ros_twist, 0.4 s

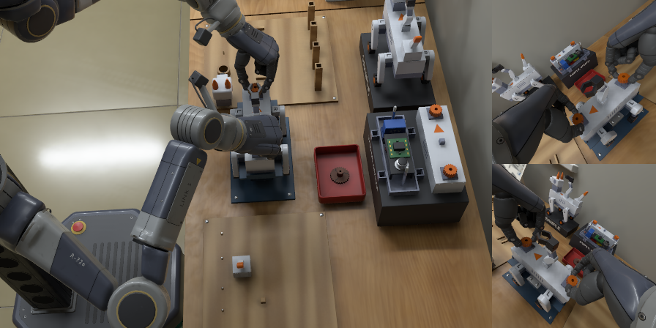R 518 -12 164, -6 23 -97, 96 26 0, 9, tips 15 30 123, 15 64 124, 6 44 63, -10 43 56, -22 42 51. L 523 132 165, -7 -20 -98, -97 26 1, 13, tips 16 -24 125, 16 -58 126, 6 -45 65, -10 -42 58, -22 -41 52. Base. Camera 544 -688 1181, -4 53 -85, 100 -3 -7

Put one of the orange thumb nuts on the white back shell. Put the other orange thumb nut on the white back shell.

right_twist: {linear: {x: 0.000, y: 0.001, z: -0.010}, angular: {x: 0.00, y: 0.00, z: 0.00}}
right_gripper: {position: 0.009}
right_thumb: {thumb_x: -0.002, thumb_y: -0.030, thumb_z: 0.008}
right_index: {index_x: -0.004, index_y: 0.029, index_z: 0.008}
right_middle: {middle_x: 0.000, middle_y: 0.000, middle_z: 0.000}
right_ring: {ring_x: 0.000, ring_y: 0.000, ring_z: 0.000}
right_little: {little_x: 0.000, little_y: 0.000, little_z: 0.000}
left_twist: {linear: {x: 0.002, y: -0.001, z: -0.009}, angular: {x: 0.00, y: 0.00, z: 0.00}}
left_gripper: {position: 0.012}
left_thumb: {thumb_x: -0.002, thumb_y: 0.019, thumb_z: 0.003}
left_index: {index_x: -0.003, index_y: -0.021, index_z: 0.006}
left_middle: {middle_x: 0.000, middle_y: 0.000, middle_z: 0.000}
left_ring: {ring_x: 0.000, ring_y: 0.000, ring_z: 0.000}
left_little: {little_x: 0.000, little_y: 0.000, little_z: 0.000}
cmd_vel: {linear: {x: 0.000, y: 0.000}, angular: {z: 0.000}}
